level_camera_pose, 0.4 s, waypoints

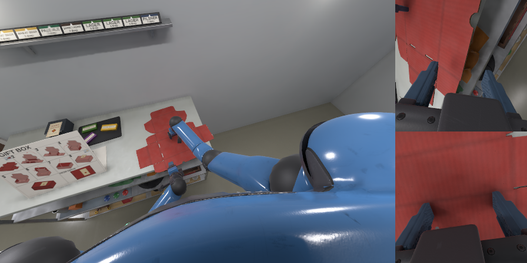R -148 828 494, -11 97 22, 90 0 44, 94. L -148 804 234, -28 77 58, 33 64 -69, 70. Base. Head -17 58. Camera 846, 0 85 53, 100 0 0
R463707374489597522590500544094 L463701309472577558533564431070 B500500500 E500500

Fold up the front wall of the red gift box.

R465708369491598519590500544094
